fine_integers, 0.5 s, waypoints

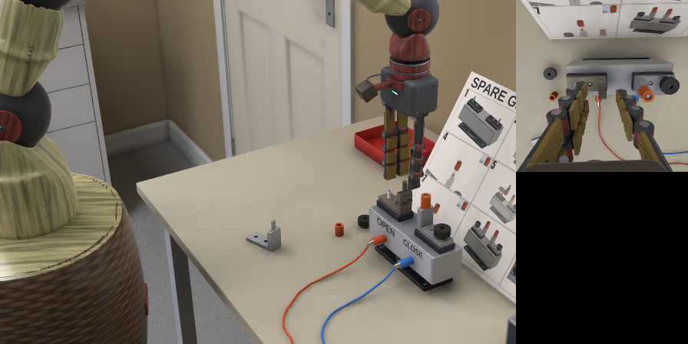R 659 14 173, -1 1 -100, 36 -93 -1, 37. Base. Camera 307 -1229 871, 7 88 -47, 99 -11 -5
65903,1352,17267,-30805,-5789,137,3671,0,0,0

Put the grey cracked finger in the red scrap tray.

65867,1317,13005,-30907,-5484,51,3672,10,20,-3
